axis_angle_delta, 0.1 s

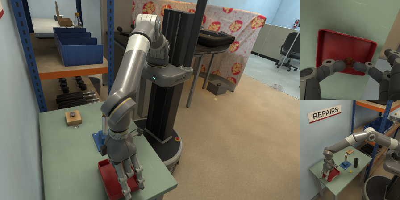R 652 406 66, 1 6 -100, 7 100 6, 17, tips 0 -23 158, 30 95 176, 0 18 160, -30 106 172. Camera 905 732 639, -64 -56 -53, -71 69 12

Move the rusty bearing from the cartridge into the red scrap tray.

position: -0.1 -0.1 -0.3; gripper: 0.2; thumb: 0.0 0.8 -0.4; index: 0.0 0.0 0.0; middle: 0.0 -1.3 -0.7; ring: 0.0 0.2 -0.1
